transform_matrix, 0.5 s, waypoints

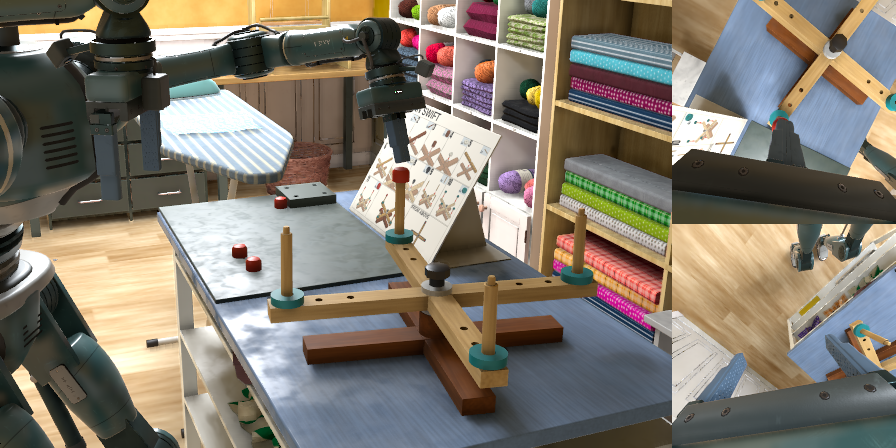R 353 -326 360, 0 0 -100, 0 100 0, 110. L 609 229 250, 24 -24 -94, -70 -71 0, 0. Base. Camera 744 -1241 634, -16 93 -33, 99 17 0
right matrix: -1.000 0.000 0.000 0.353 0.000 1.000 0.001 -0.326 0.000 0.001 -1.000 0.360; gripper: 0.110
left matrix: 0.667 -0.705 0.242 0.609 -0.661 -0.709 -0.244 0.229 0.344 0.003 -0.939 0.250; gripper: 0.000
base: 0.000 0.000 0.000

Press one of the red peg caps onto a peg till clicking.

left matrix: 0.666 -0.705 0.243 0.608 -0.661 -0.709 -0.245 0.231 0.345 0.003 -0.939 0.238
